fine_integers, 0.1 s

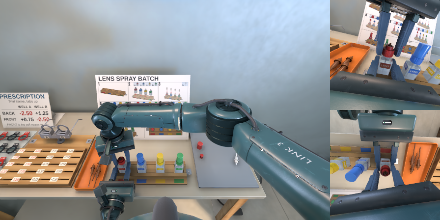R 403 157 886, -2 0 -100, -27 96 0, 33. L 402 158 850, 100 1 -8, 1 -100 0, 31. Base. Head 0 40. Camera 114 0 1363, 76 0 -64, 0 -100 0
40260,15730,88570,4243,-30960,-42,3328,40152,15815,84960,-22992,-156,-21257,3116,0,0,0,11,7001

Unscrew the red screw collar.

40188,15761,88562,3952,-30991,-64,3929,40167,15793,84965,-23017,-159,-21238,2129,-24,-23,1,-7,6998
